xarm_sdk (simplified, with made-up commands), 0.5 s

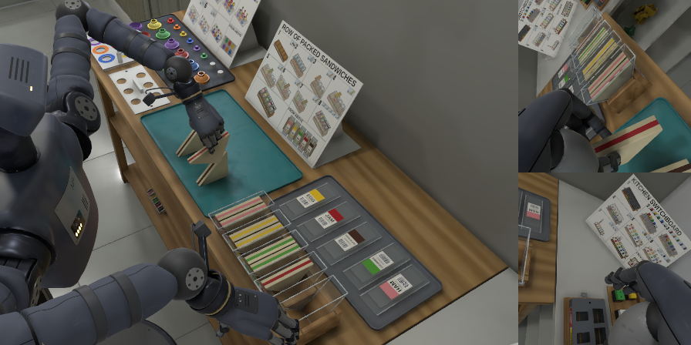R 492 -275 302, 0 0 -100, 100 0 0, 96, tips 15 -12 123, 21 106 124, 4 106 125, -13 107 122, -28 104 102. L 367 339 169, 15 10 -98, -51 86 0, 7, tips 16 -30 124, 16 -60 125, 6 -45 63, -10 -43 56, -22 -42 51. Base. Camera 492 -704 1111, 1 71 -71, 100 -1 0
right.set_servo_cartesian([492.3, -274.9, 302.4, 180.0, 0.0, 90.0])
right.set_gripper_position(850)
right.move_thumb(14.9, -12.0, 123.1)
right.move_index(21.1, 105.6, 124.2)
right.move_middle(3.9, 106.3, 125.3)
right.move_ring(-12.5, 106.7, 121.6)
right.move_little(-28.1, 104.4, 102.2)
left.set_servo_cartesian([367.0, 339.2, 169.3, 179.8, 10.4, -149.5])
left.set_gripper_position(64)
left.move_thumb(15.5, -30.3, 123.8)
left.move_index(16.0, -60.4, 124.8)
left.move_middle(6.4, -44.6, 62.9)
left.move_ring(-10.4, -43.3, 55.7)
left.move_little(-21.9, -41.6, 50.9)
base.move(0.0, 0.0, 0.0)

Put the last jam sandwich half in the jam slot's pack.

right.set_servo_cartesian([492.3, -274.7, 302.5, 180.0, 0.0, 90.0])
left.set_servo_cartesian([420.2, 237.7, 175.5, 180.1, 3.7, -149.5])
left.set_gripper_position(0)
left.move_thumb(16.0, -39.1, 121.2)
left.move_index(16.6, -52.2, 122.2)
left.move_middle(6.4, -44.7, 62.9)
left.move_ring(-10.2, -42.8, 55.8)
left.move_little(-21.4, -41.5, 50.9)
